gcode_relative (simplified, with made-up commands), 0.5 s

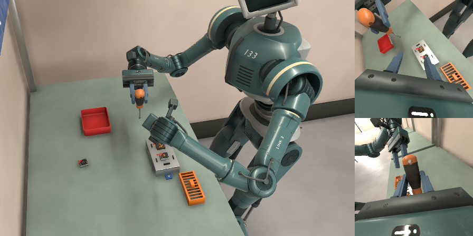R 472 -35 255, 20 94 -29, 98 -21 -1, 32. L 445 103 224, -18 -74 -65, -67 57 -47, 56. Base. Camera 726 953 1000, -29 -72 -63, -94 34 4

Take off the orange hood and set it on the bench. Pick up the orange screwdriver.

T1 G91 G1 X0.0 Y0.0 Z0.0 A0.0 B0.0 C0.0 S0.0
T2 G91 G1 X18.3 Y-36.8 Z51.7 A3.7 B-12.1 C-14.7 S55.7
